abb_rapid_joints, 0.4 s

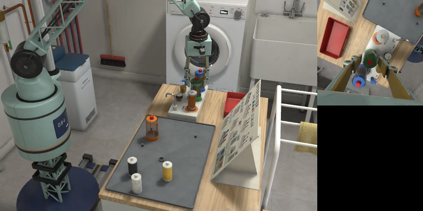R joints -24 40 98 0 42 95, 761 327 146, 1 0 -100, -95 -32 -1, 68. Torso joints 148. Base. Camera 1035 -1215 1035, -25 79 -55, 96 29 -2
MoveAbsJ [-24.1,40.0,98.2,-0.1,41.5,95.5], vmax, fine, tool0;
g_MoveTo 68.0;
Set_torso [147.8];
Set_base [0.0,0.0,0.0];

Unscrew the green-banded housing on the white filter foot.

MoveAbsJ [-24.1,40.0,98.1,-0.2,41.7,102.8], vmax, fine, tool0;
g_MoveTo 49.4;
Set_base [0.0,-0.3,0.0];
